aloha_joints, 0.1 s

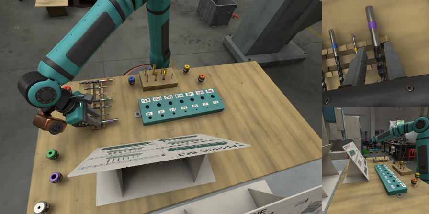R joints 62 6 105 18 91 38, 384 -464 53, 10 46 -88, 97 -22 0, 27. Camera 751 -438 627, -46 33 -83, 45 89 11
[1.083, 0.110, 1.826, 0.312, 1.585, 0.657, 0.25]

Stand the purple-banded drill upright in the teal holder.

[1.083, 0.123, 1.853, 0.313, 1.546, 0.645, 0.25]
